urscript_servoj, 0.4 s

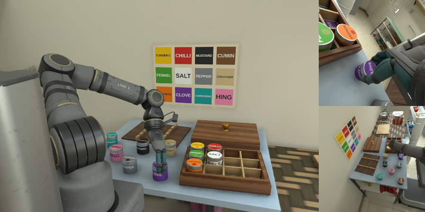R joints -53 60 -75 118 31 77 115, 318 -102 48, 0 0 -100, -92 -38 0, 44, tips 13 10 105, 18 67 105, 3 67 105. Torso joints 517. Base. Camera -365 -323 478, 91 29 -30, 29 -95 -3
servoj([-0.9337, 1.0517, -1.3035, 2.0619, 0.5483, 1.3354, 2.0047])
rq_move(116)
set_thumb([0.013, 0.010, 0.105])
set_index([0.018, 0.067, 0.105])
set_middle([0.003, 0.067, 0.105])
set_torso([0.517])
set_base([0.000, 0.000, 0.0000])

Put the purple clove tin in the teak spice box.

servoj([-0.9999, 0.9735, -1.4452, 2.0466, 0.4399, 1.4349, 1.9829])
rq_move(164)
set_thumb([0.014, 0.024, 0.102])
set_index([0.018, 0.058, 0.104])
set_middle([0.003, 0.060, 0.104])
